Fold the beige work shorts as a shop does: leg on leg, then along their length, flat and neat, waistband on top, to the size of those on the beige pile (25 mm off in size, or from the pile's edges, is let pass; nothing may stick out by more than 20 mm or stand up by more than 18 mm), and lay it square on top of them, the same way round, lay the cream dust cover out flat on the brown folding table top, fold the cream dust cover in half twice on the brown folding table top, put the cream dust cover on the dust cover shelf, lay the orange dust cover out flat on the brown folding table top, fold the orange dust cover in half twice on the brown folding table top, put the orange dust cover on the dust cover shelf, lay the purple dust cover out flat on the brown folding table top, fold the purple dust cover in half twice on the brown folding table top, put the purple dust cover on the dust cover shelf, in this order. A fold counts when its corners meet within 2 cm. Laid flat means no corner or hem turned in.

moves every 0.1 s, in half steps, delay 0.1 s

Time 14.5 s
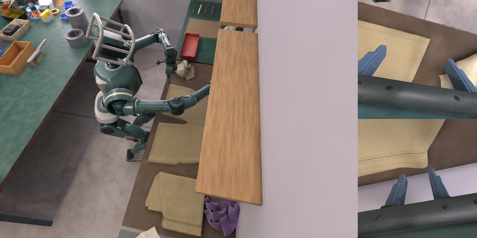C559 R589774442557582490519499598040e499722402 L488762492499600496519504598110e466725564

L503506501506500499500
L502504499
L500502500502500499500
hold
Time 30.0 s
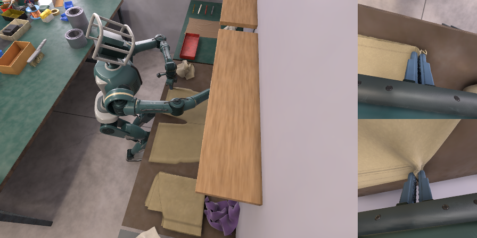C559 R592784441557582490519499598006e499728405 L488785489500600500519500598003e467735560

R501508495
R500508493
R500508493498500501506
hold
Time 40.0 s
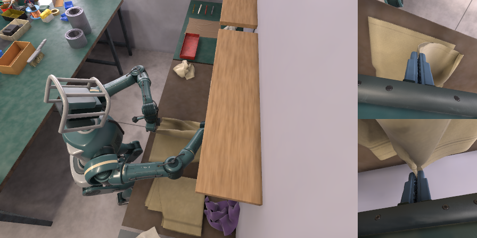C559 R578770371570571496510497599004e497720313 L466753378500600502509498600003e446709447

R497510490510506501500 L493528465504502500500
R499510491509506499500 L493528465506504499500
R499510491509506499500 L492528466
R499510491510506501500 L493530467503504498500
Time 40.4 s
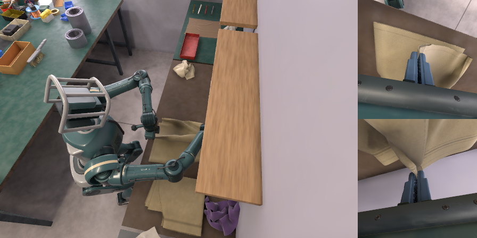C559 R578772369569572498514489598004e497721310 L465759370500600506511494599003e450711439

R498510489510506501500 L495530468506504499500
R498510489510504501500 L495532468506504499500
R498512489513502502500 L494534469506502499500
R497512490513502502500 L493534472506502499500
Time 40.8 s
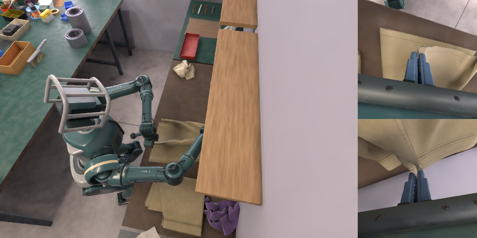C559 R577774367568573501518482597003e497722306 L464766363502599510514490599003e452713431

R497512490510500501500 L496534472506504499500
R498512489510498501500 L496536472506504499500
R498512489511498503500 L497536474506504499500
R497512490511500503500 L497534479506504499500
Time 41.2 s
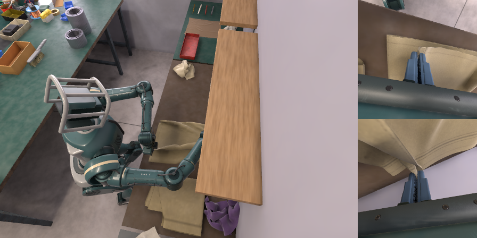C559 R577777365567574507518474595003e497724300 L463774357503599515516485598003e454716422

R498512492508500502500 L497530483506504499500
R499508494505498501500 L498522489506502499500
R498506497505498501500 L499516494
L500508496
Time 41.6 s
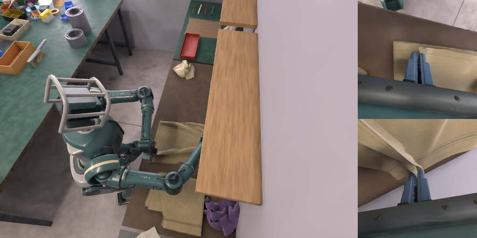C559 R576779363566574512518469593003e496725297 L462780354504598520518480596003e454718417

L499502498500502500500
hold
hold
L500500500
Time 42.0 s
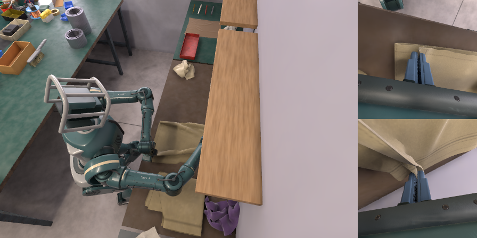C559 R576779363566574513518468593003e496726297 L462781354504598520518480596003e454718417

R502500499500500500540 L500500500500500500540
R501500497500500500540 L501502497500500500540
R500502496502500499540 L499502494500500500540
R498504492 L498502489500498500533
R498504489503500501500 L498504489
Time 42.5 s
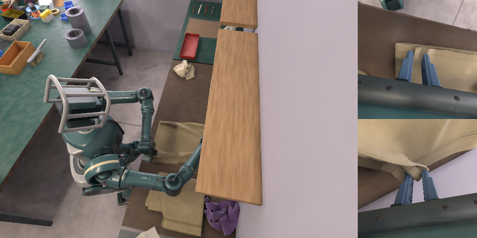C559 R576779362566574513517468593027e496726296 L462781353504598520518480596026e455719416

R498504489504500500500 L498504489
R497502490 L498502489
R499502494 L499502491
R500502496 L500502496
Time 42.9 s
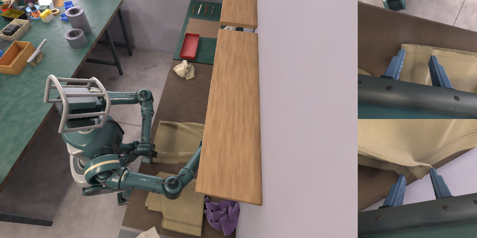C559 R576780360566574515517466592045e495726293 L462782350504598520518480596046e455719414

hold
hold
hold
hold
R498490501497502502500 L500492500498500501500
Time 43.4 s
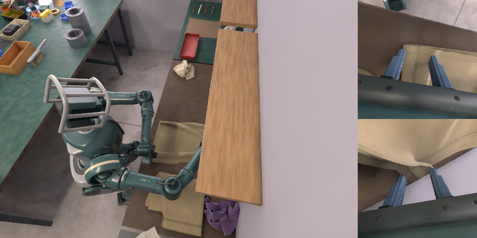C559 R576780360566574515517466592045e495726293 L462782350504598520518480596046e455719414

R497482502492502502500 L501484502497500502500
R496472505483500503500 L504476511492500502500e499486531
R498468508475500505500 L507474519488502503500
R501472518472500507500 L507482528483502503500
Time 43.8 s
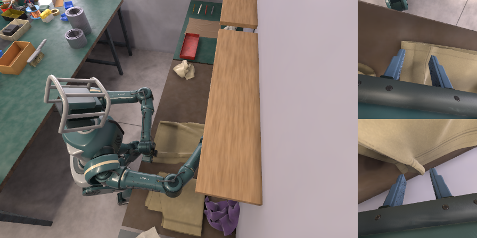C559 R575775361564577506519477596045e496722298 L463777352503599514518486597046e454717419

R502482527471500505500 L509490532481500504500
R502490527477500504500 L512494532486500504500
R503494526483500503500 L511498526490500503500
R504496519488500503500 L507500519492500502500
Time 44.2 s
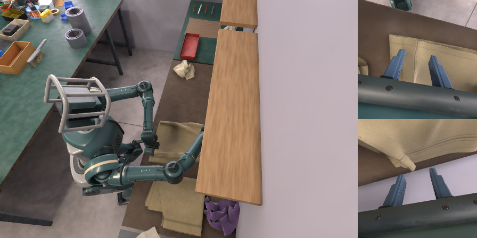C559 R576772367561578491519496598045e497720312 L465776359500600502519498598046e453719431

R502498515492500502500 L505500516494500501500
hold
R501500502 L501500502
hold
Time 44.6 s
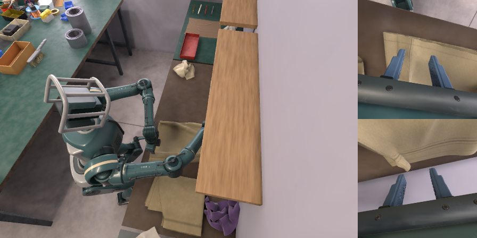C559 R576772368561579489519499598045e497720316 L465776361500600500519500598046e452720435

hold
R504504502500500500462 L504504500500500500462
R507510505 L511508498
R509516508 L518514499
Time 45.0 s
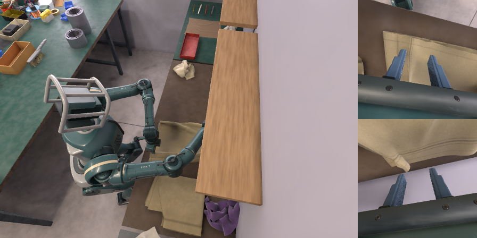C559 R577773369561579489519499598036e496721317 L466777361500600500519500598033e452721434

R509520508499500498500 L521516500
R509520508 L521516500500498500500
R509518508 L518514499
R508512507 L515512498
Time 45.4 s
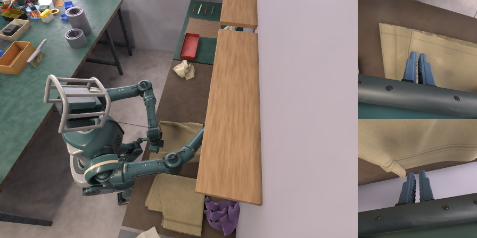C559 R579777371561578489519499598004e496724322 L471780361500600500518500598005e452722433

R506508506 L511508498
R504504502
hold
hold
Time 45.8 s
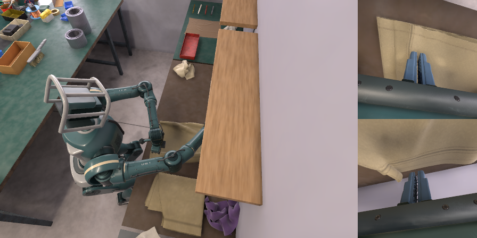C559 R580778371561578489519499598004e495725323 L472781360500600500518500598005e453723433

hold
L500504500
L500506500
L500506500
L500506500
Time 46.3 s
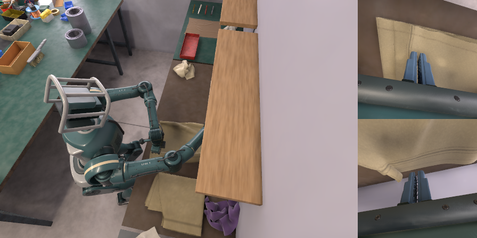C559 R580778371561578489519499598004e496725323 L472782361500600500518500598005e453724433

L500506500
L502506499
L502506499
L500506500
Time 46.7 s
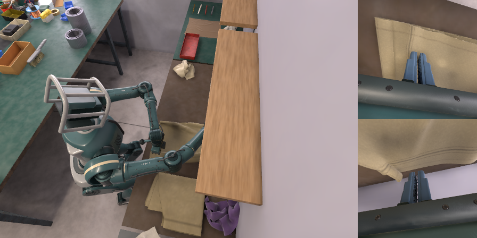C559 R580778371561578489519499598004e496725323 L472783360500600500518500598005e453724433

L500506500
L501506502
L500506500497502499497
L500508500
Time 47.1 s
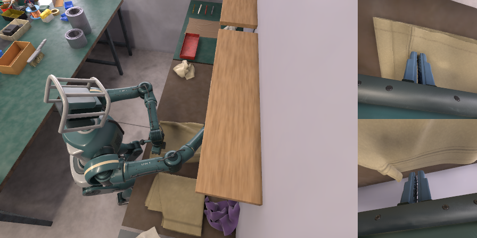C559 R580778371561578489519499598004e496725323 L472785360500600499519501598004e452725433

L500508500500500500505
L500500500500500500507
hold
hold
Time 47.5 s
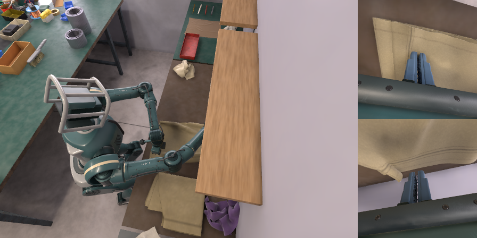C559 R580778371561578489519499598004e496725323 L472785360500600499519501598004e452725433

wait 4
L501502497
L500502496
L498502492503498501500
L497502488
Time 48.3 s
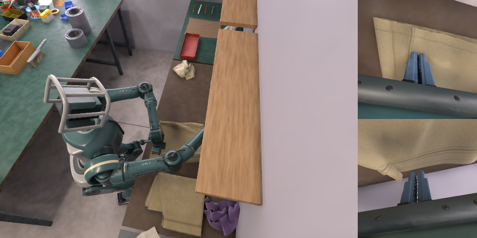C559 R580778372561578489519499598004e496725323 L472785360500600500518500598004e453725432

L496502486500500500500
L497502488
L496502486
L496502486
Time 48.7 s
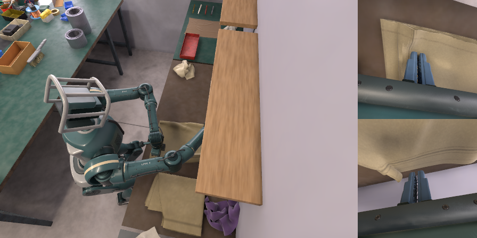C559 R580778371561578489519499598004e496725323 L472785357500600500518500598004e453725430

L496502486
L496502486
L496502486
L497502488501500502500
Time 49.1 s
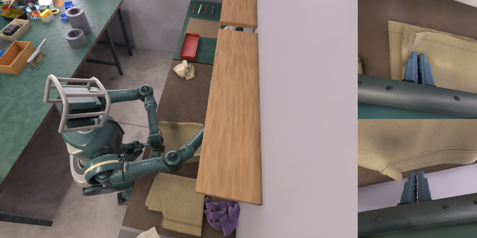C559 R580778371561578489519499598004e496725323 L471785354500600500518500598004e454726427

L497502490
hold
L498502497
hold
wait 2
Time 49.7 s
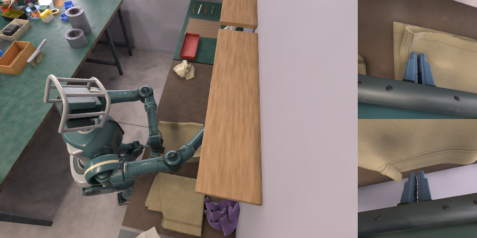C559 R580778371561578489519499598004e496725323 L471785353500600501518500598004e454726426

hold
L499502494
L498502492
L496502489
L496502486
L495502484
